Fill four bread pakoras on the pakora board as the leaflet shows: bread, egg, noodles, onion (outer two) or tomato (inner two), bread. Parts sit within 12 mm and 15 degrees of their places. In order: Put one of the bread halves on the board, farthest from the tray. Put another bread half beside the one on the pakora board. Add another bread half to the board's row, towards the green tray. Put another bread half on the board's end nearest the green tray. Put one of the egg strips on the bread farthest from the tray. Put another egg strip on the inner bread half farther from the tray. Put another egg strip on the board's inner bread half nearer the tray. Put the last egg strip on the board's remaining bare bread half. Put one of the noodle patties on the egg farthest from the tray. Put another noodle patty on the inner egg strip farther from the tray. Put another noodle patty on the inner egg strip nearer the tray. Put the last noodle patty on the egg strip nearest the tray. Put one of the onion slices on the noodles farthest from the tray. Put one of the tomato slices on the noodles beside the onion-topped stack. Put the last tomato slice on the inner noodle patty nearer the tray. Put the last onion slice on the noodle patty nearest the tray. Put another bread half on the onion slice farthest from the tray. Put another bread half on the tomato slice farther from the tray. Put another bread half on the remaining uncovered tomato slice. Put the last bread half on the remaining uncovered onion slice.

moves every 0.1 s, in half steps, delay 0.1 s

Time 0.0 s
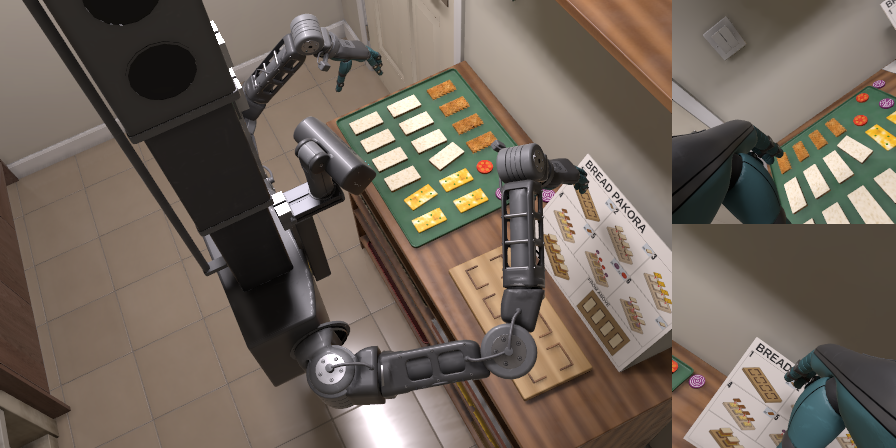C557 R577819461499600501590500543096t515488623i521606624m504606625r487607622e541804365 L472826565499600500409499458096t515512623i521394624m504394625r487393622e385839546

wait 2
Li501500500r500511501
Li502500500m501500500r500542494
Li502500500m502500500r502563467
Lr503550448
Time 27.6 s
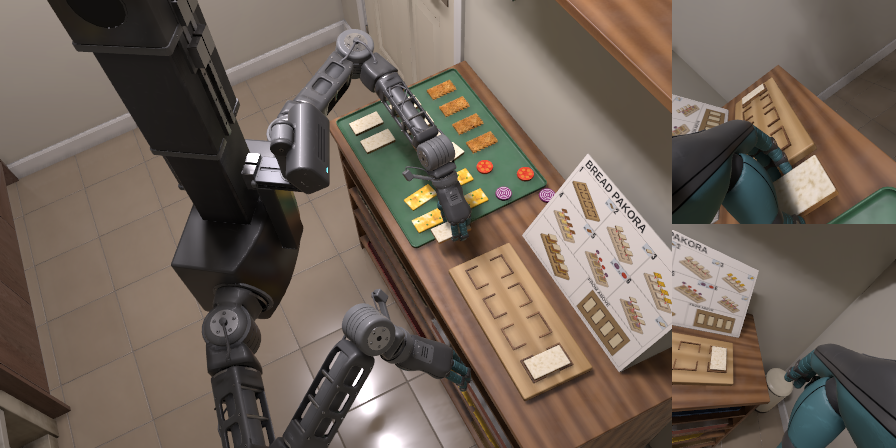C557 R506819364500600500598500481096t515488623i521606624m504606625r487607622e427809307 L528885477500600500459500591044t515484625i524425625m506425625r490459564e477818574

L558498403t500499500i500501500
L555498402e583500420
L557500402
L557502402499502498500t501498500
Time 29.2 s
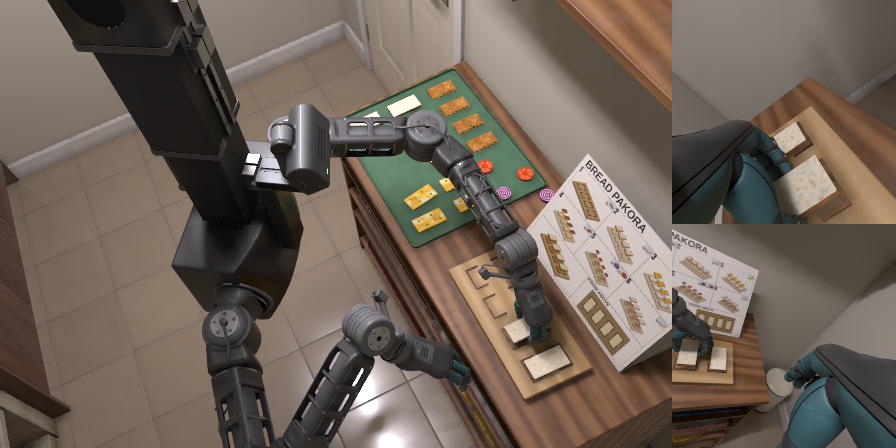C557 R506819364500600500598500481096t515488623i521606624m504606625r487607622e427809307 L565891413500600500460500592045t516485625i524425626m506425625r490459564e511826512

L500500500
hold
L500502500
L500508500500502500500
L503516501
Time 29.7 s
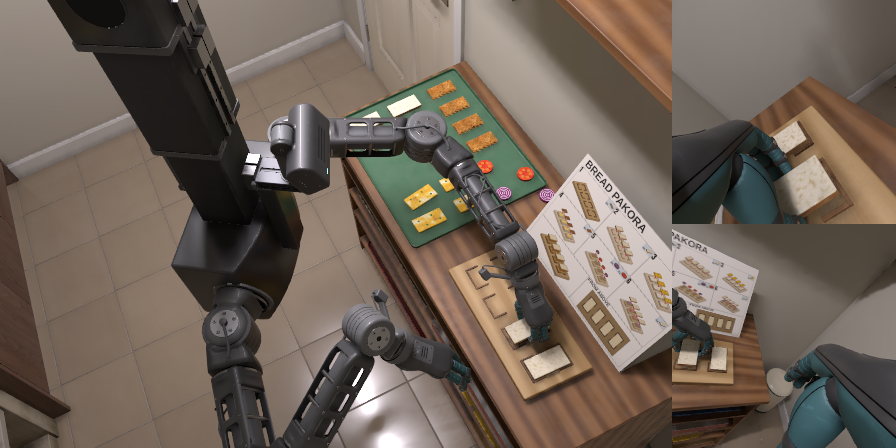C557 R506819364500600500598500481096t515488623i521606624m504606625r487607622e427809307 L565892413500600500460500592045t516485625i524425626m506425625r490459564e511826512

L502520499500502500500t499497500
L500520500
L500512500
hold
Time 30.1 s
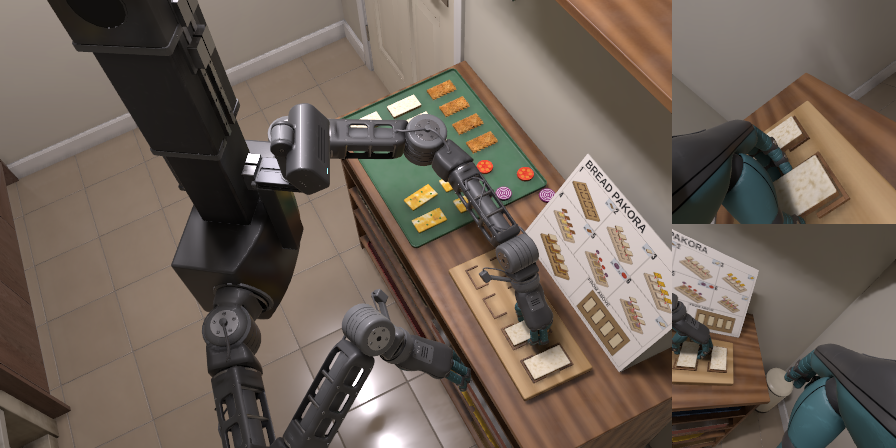C557 R506819364500600500598500481096t515488623i521606624m504606625r487607622e427809307 L565895413500600500461500592045t515485625i524425626m506425625r490459564e511828511

Lt500498499
hold
Lr500501501
Lt500499500
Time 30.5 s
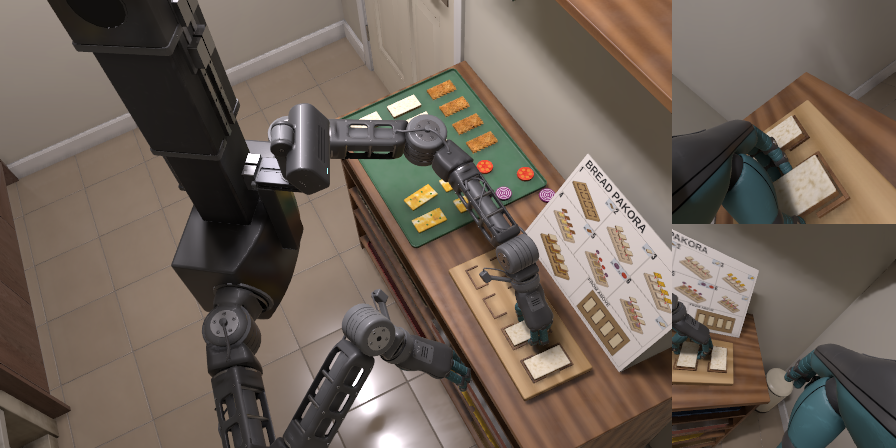C557 R506819364500600500598500481096t515488623i521606624m504606625r487607622e427810307 L565895413500600500461500592045t515485624i524425626m506425625r490459564e511828511

L500500500t500500501i500499500m500499500r500499500
Lt500502501i500498500m500498500r500499499
L500498500t500505500i500495500m500495500
L498492501t500509500i500491500m500491500r500500501
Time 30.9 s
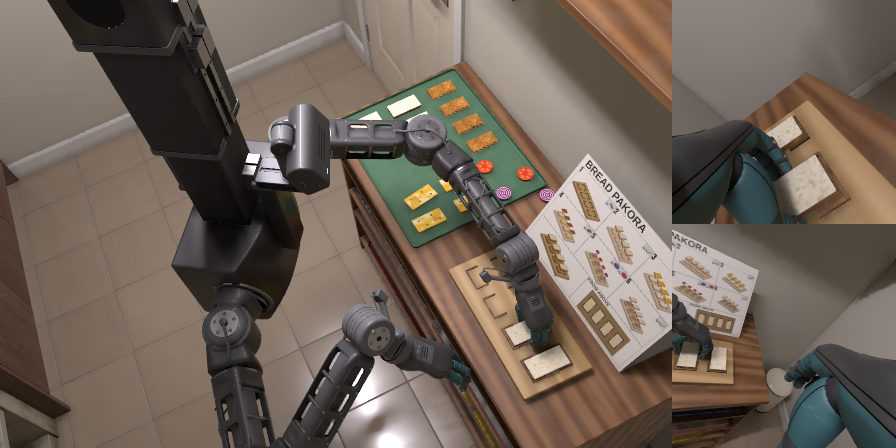C557 R506819364500600500598500481096t515488623i521606624m504606625r487607622e427810307 L565895413500600500461500592047t515486625i524424626m506423625r490459564e511828511

L498480501m500493500r500501502
L497468514t500502500
L490462540500498500500
L482466571t500498500i499501500m500502500e492474580
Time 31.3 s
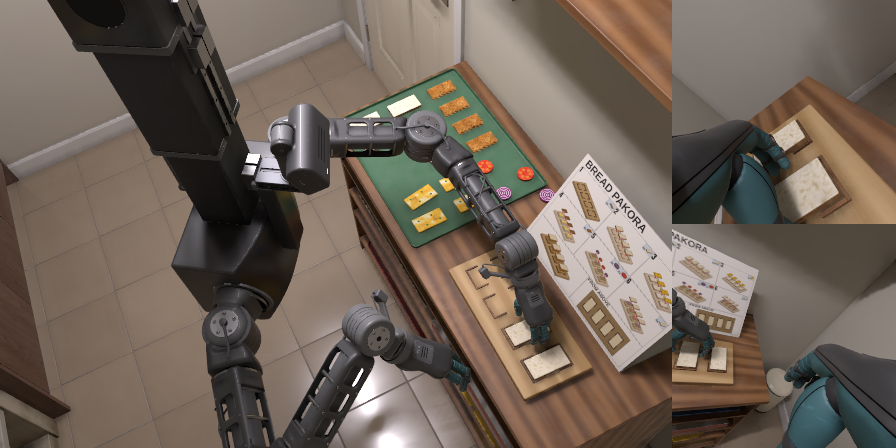C557 R506819364500600500598500481096t515488623i521606624m504606625r487607622e427810307 L564891415500600500461500592062t515493625i524415626m507416625r490460565e511826513

L474476595501496502500t500494500i499504500m500504500r500500499e482476601
L470484607501494502500t500499500i500501500m500501500r500500501e476478605
L467490611501494502500t500494500i500503500m500502500r500500499e464486610
L470490612500494500500t500501500i500498500m500498500r500500501e457490606
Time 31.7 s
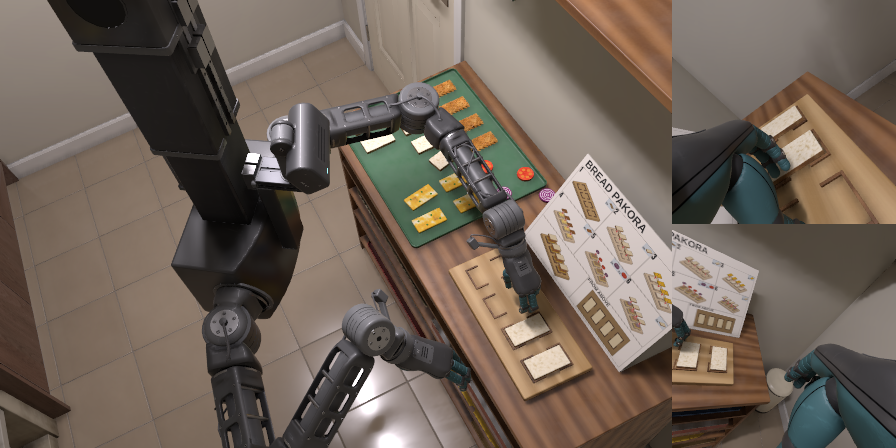C557 R506819364500600501598500481096t515488623i521606624m504606625r487607622e427809307 L558886437500600500457500590056t515489625i524418626m506418625r490460565e506821537

L470492612500494500500e449490603
L470496612501494502500i500498500e444490596
L469496610501494502500e440490589
L469498610501494502500e435494582
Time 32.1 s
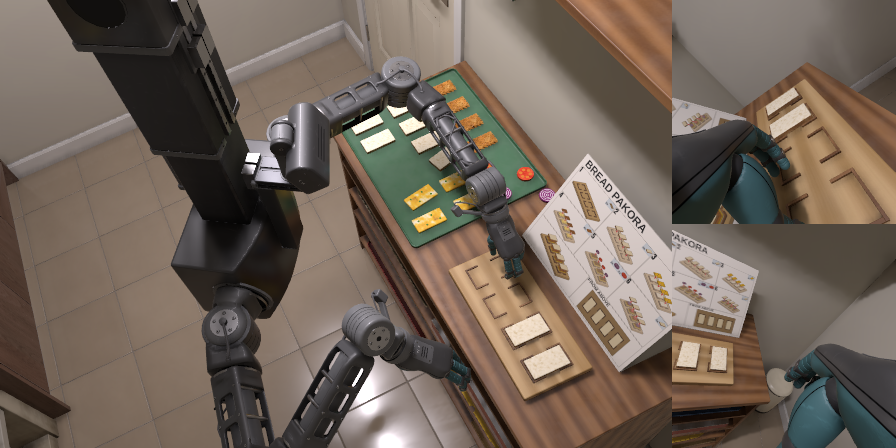C557 R506820364500600501598500481096t515488623i521606624m504606625r487607622e427809307 L552884460501600500453500588058t515490625i523416626m507416625r490460566e495819557

L469498610501494502500e426494581
L470500612501494502500e423492574
L471500611501494502500
L471500611500494500500
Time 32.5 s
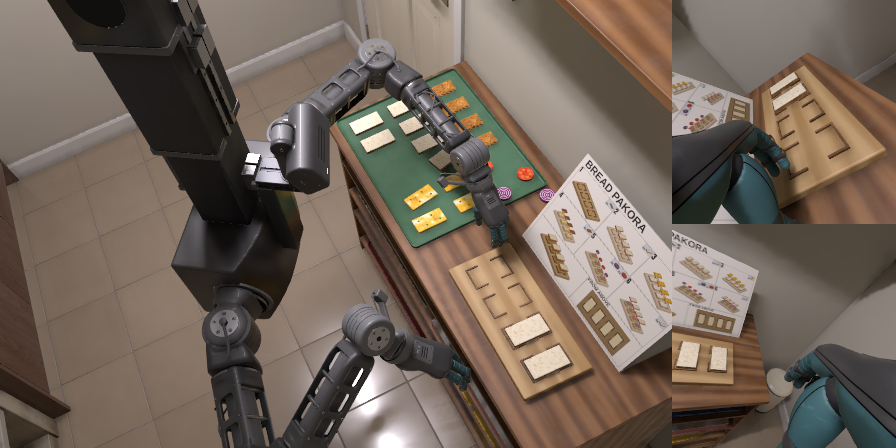C557 R506819364500600501598500481096t515488623i521606624m504606625r487607622e427809307 L547884479500600500450500586058t515490625i523416626m507416625r490460566e484818569

L469502610500494500500
L469504610501494502500
L469504610501494502500
L471504611500494500500
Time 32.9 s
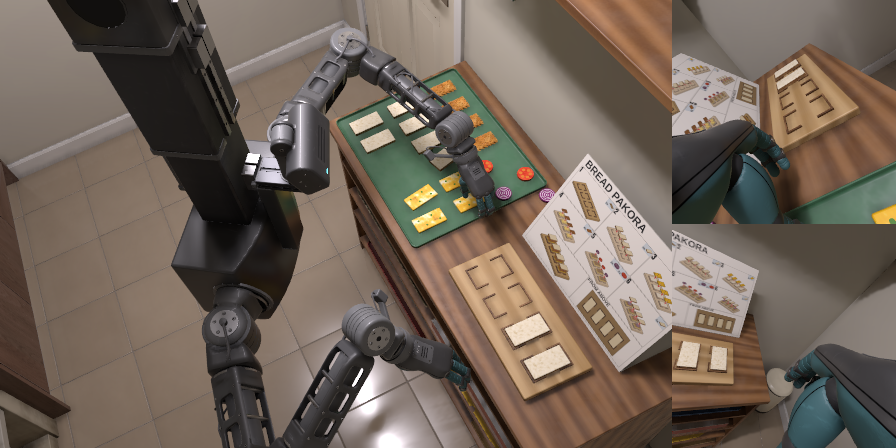C557 R506819364500600501598500481096t515488623i521606624m504606625r487607622e427809307 L540884505500600500446500584058t515490625i523416626m507416625r490460566e461817582

L471508611500494500500
L471508611501494502500
L470510612501494502500
L471512611500492500500
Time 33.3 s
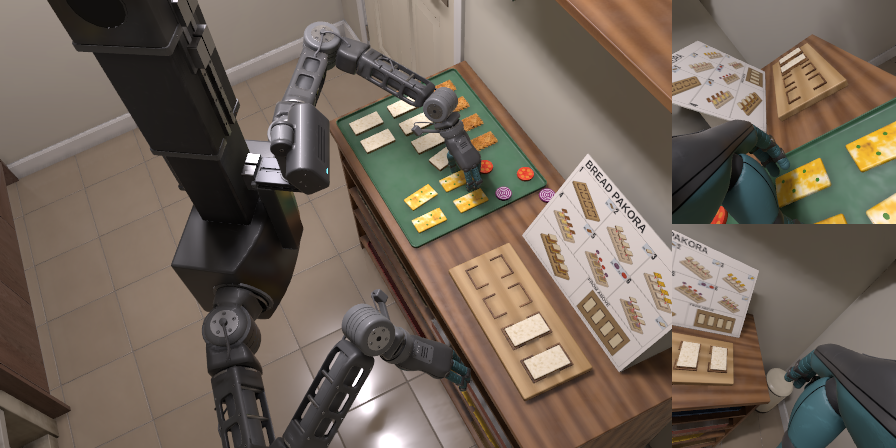C557 R506819364500600501598500481096t515488623i521606624m504606625r487607622e427809307 L534886528500600500442500582058t515490625i523416626m507416625r490460566e445814587

L471516609500492500500e433496508
L473518600e445500506
L476522584500496500500e461502504
L484524559e477498502
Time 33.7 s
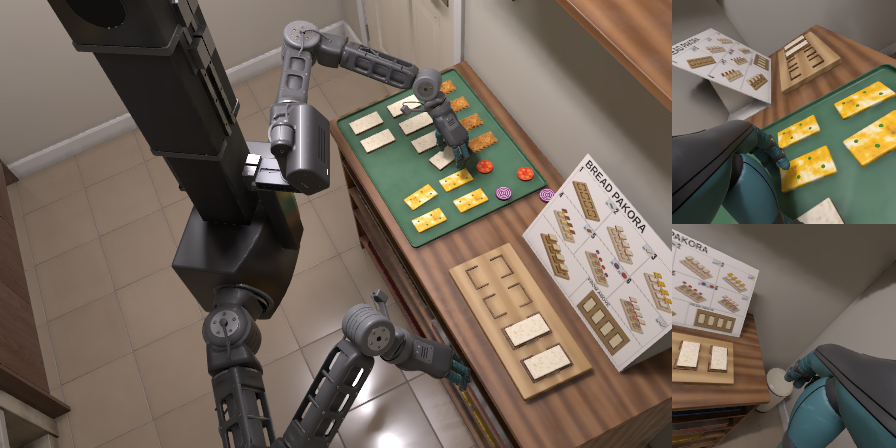C557 R506819364500600501598500481096t515488623i521606624m504606625r487607622e427810307 L528889548500600500439500579058t515490625i523416626m507416625r490460566e433814588

L491526533e494500500
L497520514503500501500e502500499
Le503502501
hold
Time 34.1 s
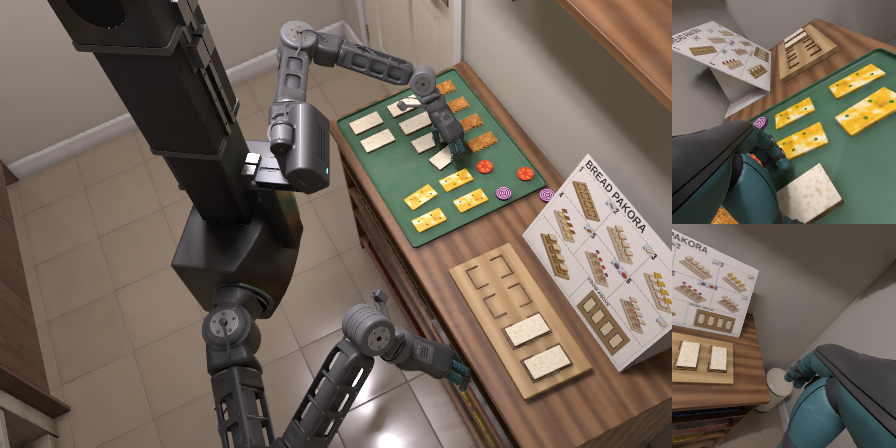C557 R506819364500600500598500481096t515488623i521606624m504606625r487607622e427809307 L527893553500600501438499579058t515490625i523416626m507416625r490460566e432814588

hold
hold
L502518499
L502532499t500496500i500504500m500505500
L502534499
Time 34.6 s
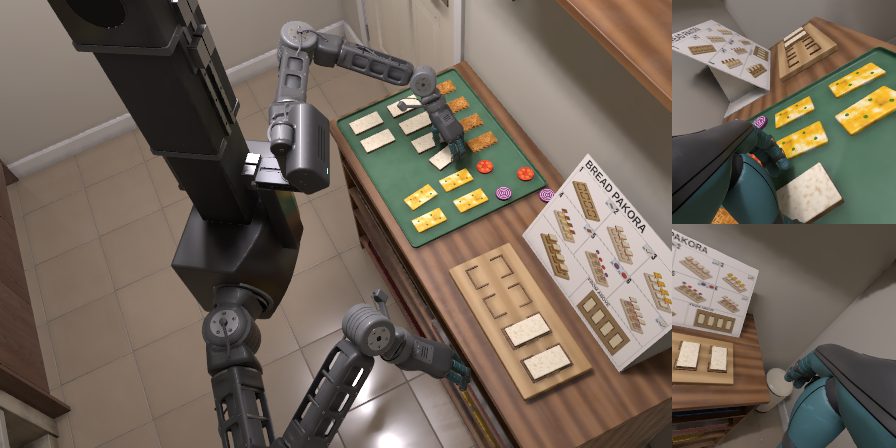C557 R506819364500600500598500481096t515488623i521606624m504606625r487607622e427809307 L527894552500600501438499579058t515490625i523416626m507416625r490460566e432814588

L500524500t500496500i500505500m500505500
Lt500496500i500505500m500504500
hold
Lt499496500
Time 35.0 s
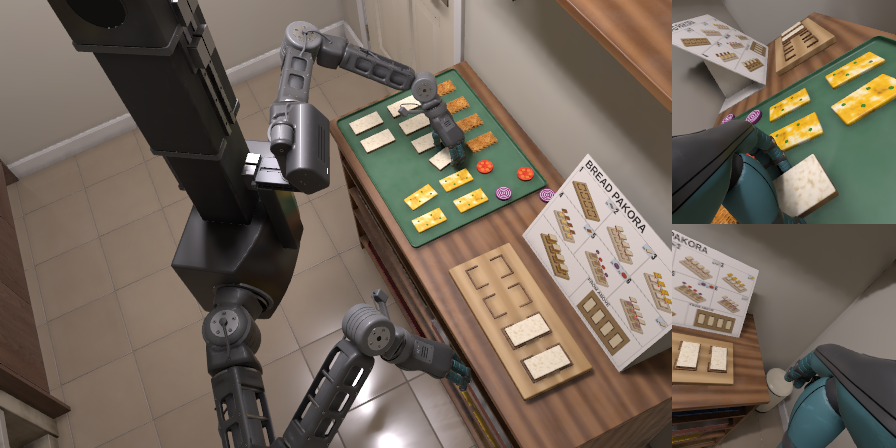C557 R506819364500600501598500481096t515488623i521606624m504606625r487607622e427809307 L527899552500600501438499579049t516486625i523422626m506423625r490460566e435814588

Lt499497499
Lt500492499i500503499m500503499r500500498
Lt500488498i500505499m500505498r500500497
Lt501490499i500505499r500500497
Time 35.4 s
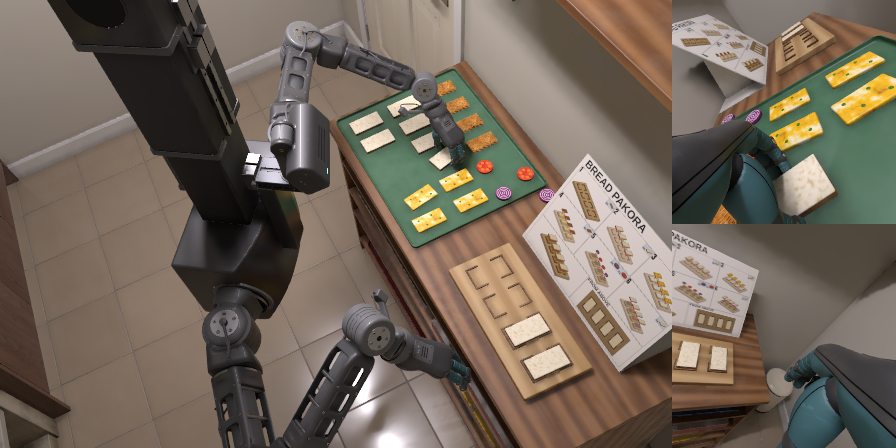C557 R506819364500600501598500481096t515488623i521606624m504606625r487607622e427809307 L527899552500600501438499579046t515485624i524424625m506424625r490460565e435814588

L500494500t501488498i500506499m500506499r500500497
L499482498m500506499r500500497
L504468483i499506500r500500497
L510458458499502498500t500492499r500500497
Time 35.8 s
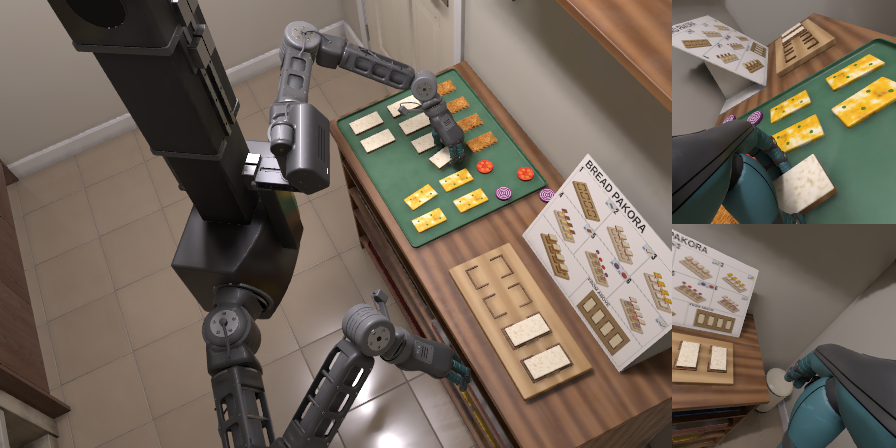C557 R506819364500600500598500481096t515488623i521606624m504606625r487607622e427809307 L527897552500600501438499579042t516482624i524425625m507425625r490460561e434814588

L518458429498504501500t500494500i499504500m499504500r500499497
L522466406498506501500t500496500i500503500m499502500
L526476392500508500500t500497500i500501500m500501500r500498499
L528480387500508500500t500498500r500499501
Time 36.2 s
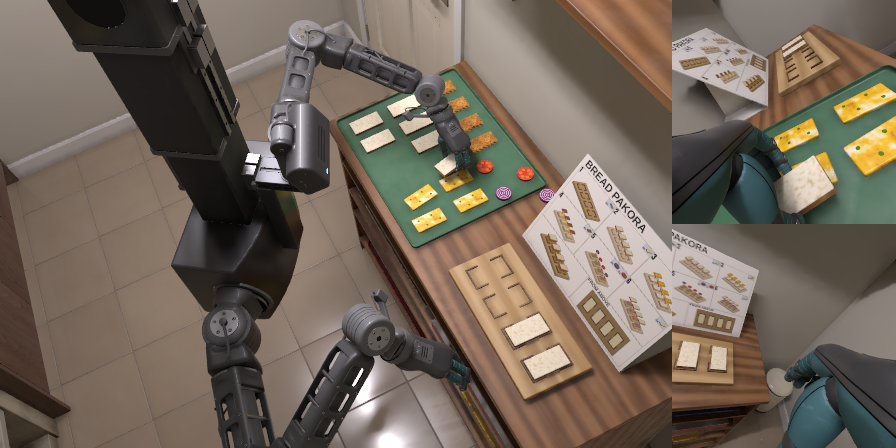C557 R506819364500600500598500481096t515488623i521606624m504606625r487607622e427809307 L531889534500600500441500581042t516483624i523426626m506426625r490458557e441814588

L527484385500508500500t500499500m500501500r500500503
L528488387500508500500t500499500i500500499r500501504
L526490388499508498500t500499500m500501500
L526492388499506498500t500499500m500501500r500501503
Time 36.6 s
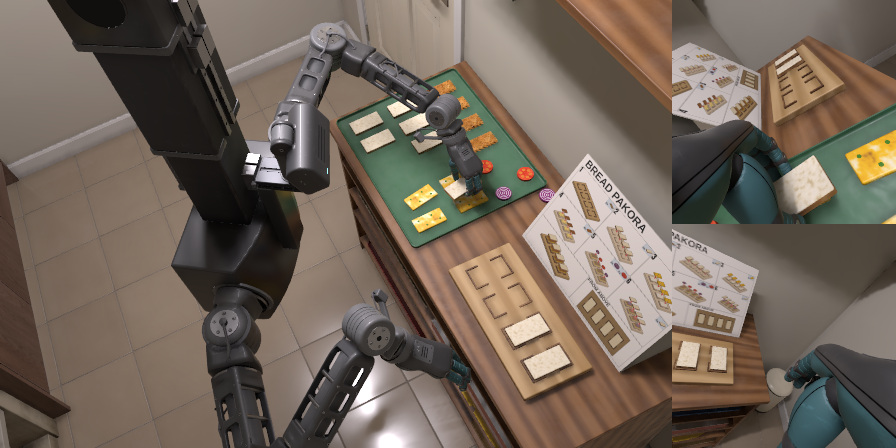C557 R506819364500600500598500481096t515488623i521606624m504606625r487607622e427809307 L537886511500600500446499584043t515484625i523425625m506426625r490459561e456816584

L526494388500506500500m500500499e591506464
L528496387500508500500t500499500i500500501
L530496386499508498500m500501500r500500501
L527500385498508501500t501495499i500502500m500502500
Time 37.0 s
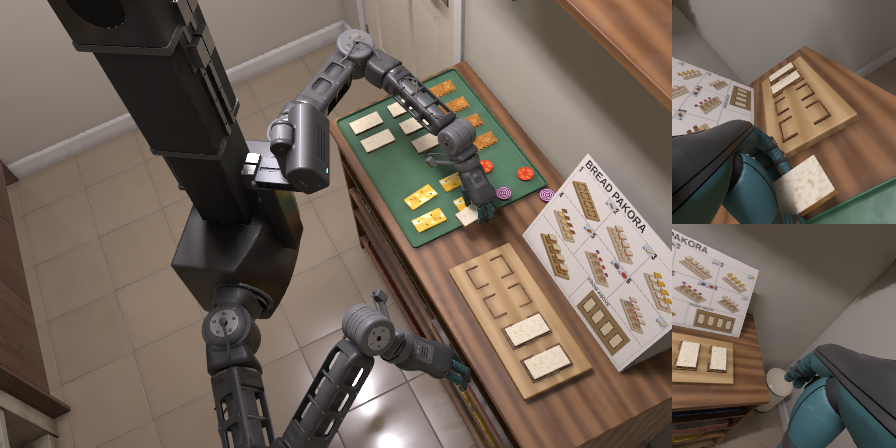C557 R506819364500600500598500481096t515488623i521606624m504606625r487607622e427809307 L543885488500600501450500587045t515484625i524425626m506425625r490460563e475818576

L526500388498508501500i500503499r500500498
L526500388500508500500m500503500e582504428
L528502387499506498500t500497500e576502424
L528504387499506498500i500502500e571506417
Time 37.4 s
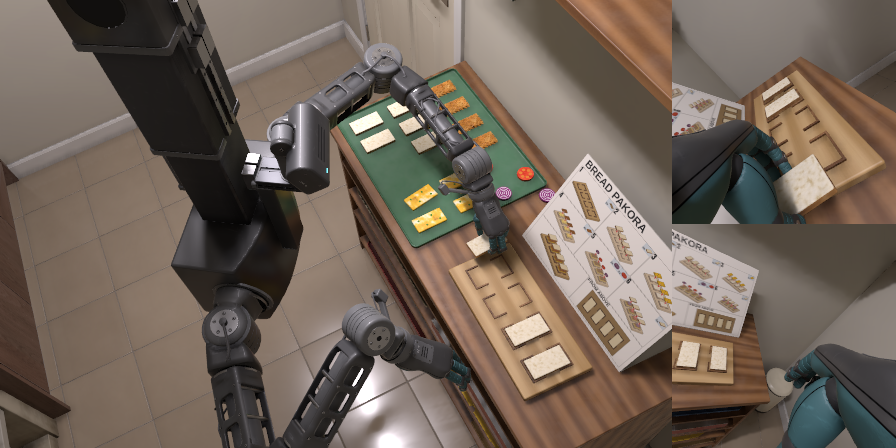C557 R506819364500600500598500481096t515488623i521606624m504606625r487607622e427809307 L548885465500600500455500589043t516484624i524425625m506426626r490459562e492819561

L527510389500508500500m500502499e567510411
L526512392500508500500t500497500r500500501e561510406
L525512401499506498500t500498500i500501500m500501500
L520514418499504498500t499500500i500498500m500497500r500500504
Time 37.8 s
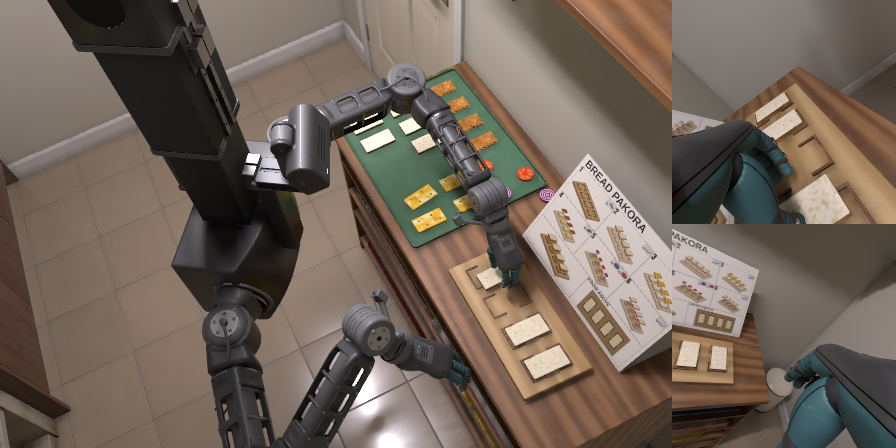C557 R506819364500600500598500481096t515488623i521606624m504606625r487607622e427810307 L553887445499600500459499591040t516482624i524427625m506427625r490460562e501821547

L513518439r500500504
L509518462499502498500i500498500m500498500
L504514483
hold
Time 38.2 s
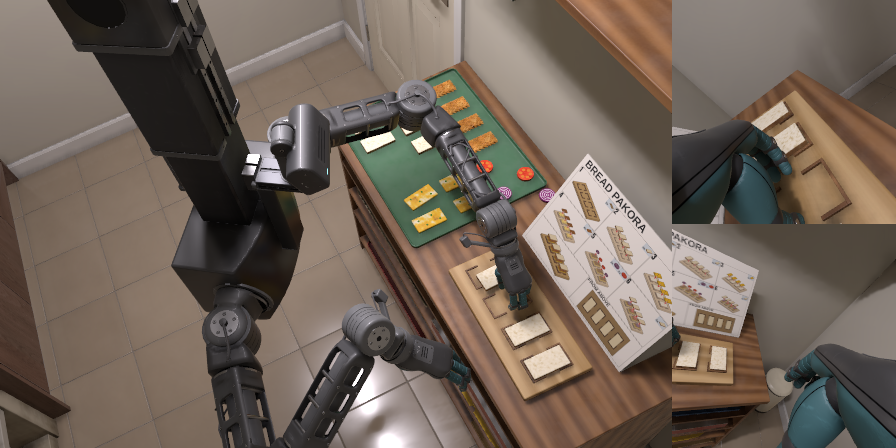C557 R506819364500600500598500481096t515488623i521606624m504606625r487607622e427810307 L556891434500600500461500592042t515482624i524424625m506424625r490460566e507824535

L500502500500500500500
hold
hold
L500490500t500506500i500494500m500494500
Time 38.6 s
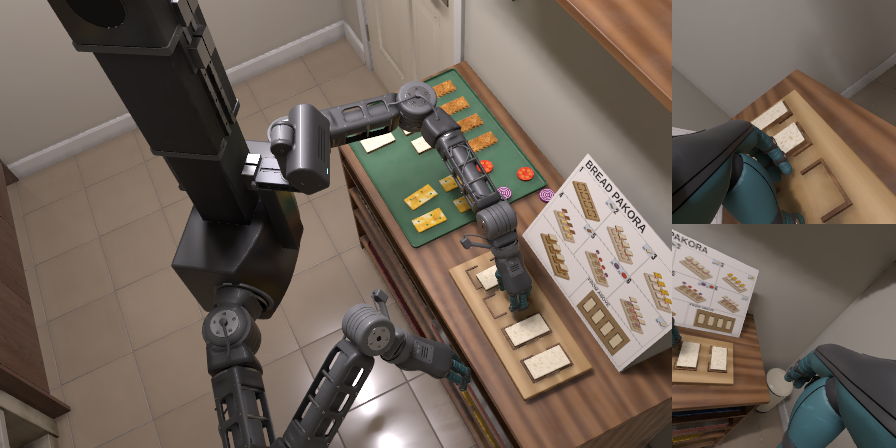C557 R506819364500600500598500481096t515488623i521606624m504606625r487607622e427810307 L556891434500600500461500592042t515482624i524424625m506424625r490460566e507824534

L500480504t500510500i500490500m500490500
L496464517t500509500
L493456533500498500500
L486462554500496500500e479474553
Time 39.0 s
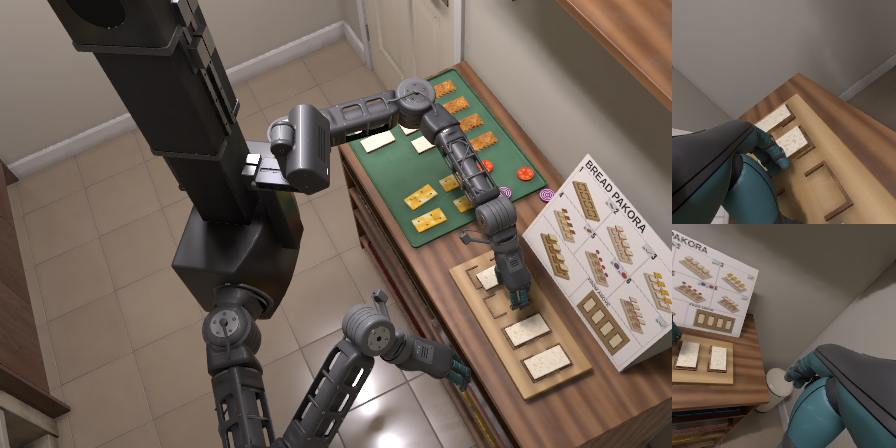C557 R506819364500600500598500481096t515488623i521606624m504606625r487607622e427810307 L555886436500600500461500592061t515491624i524415625m506415625r490460566e507822536

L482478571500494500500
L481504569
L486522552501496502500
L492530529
